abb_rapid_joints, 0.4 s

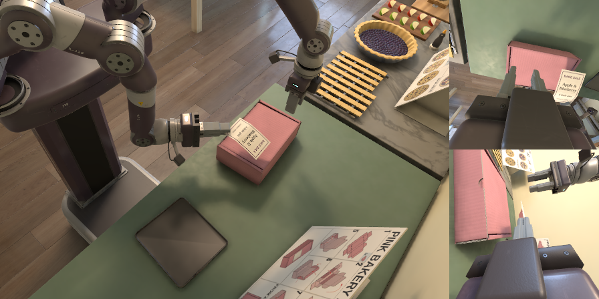R joints -47 59 46 81 1 -94 -89, 412 190 144, 69 73 -1, 2 0 100, 0. L joints 21 49 8 78 0 45 -16, 514 368 182, -1 0 -100, 9 -100 0, 34. Torso joints 788. Base. Camera 757 -303 876, -33 48 -81, 76 64 7
T_ROB_R: MoveAbsJ [-47.4,58.6,45.7,80.6,0.8,-94.4,-89.3], vmax, fine, tool0;
T_ROB_R: g_MoveTo 0.0;
T_ROB_L: MoveAbsJ [21.4,48.8,7.9,78.2,0.1,45.3,-16.5], vmax, fine, tool0;
T_ROB_L: g_MoveTo 34.0;
Set_torso [787.5];
Set_base [0.0,0.0,0.0];

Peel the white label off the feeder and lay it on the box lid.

T_ROB_R: MoveAbsJ [-54.2,62.8,40.0,73.3,7.6,-85.2,-89.7], vmax, fine, tool0;
T_ROB_L: MoveAbsJ [21.4,48.8,7.9,78.2,0.1,45.3,-16.4], vmax, fine, tool0;
Set_base [0.1,0.2,0.0];
